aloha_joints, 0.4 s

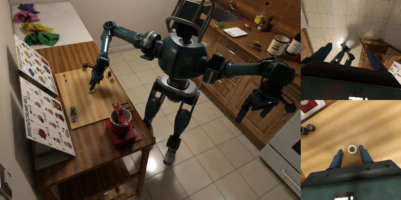R joints 80 98 -96 127 -124 73 86, 344 -476 71, 27 -31 -91, -76 -65 0, 50. L joints 150 49 -130 65 -62 114 -125, 438 432 433, 0 0 -100, 72 -69 0, 110. Torso joints 407. Base. Camera 1095 266 989, -66 -27 -71, -47 88 10
[2.622, 0.858, -2.273, 1.137, -1.075, 1.985, -2.188, 1.00, 1.390, 1.714, -1.672, 2.219, -2.160, 1.276, 1.495, 0.45, 0.407, 0.000, 0.000, 0.000]

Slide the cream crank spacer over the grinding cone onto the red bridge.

[2.622, 0.857, -2.274, 1.137, -1.076, 1.985, -2.188, 1.00, 1.362, 1.704, -1.698, 2.204, -2.198, 1.235, 1.520, 0.45, 0.407, 0.000, 0.000, 0.000]
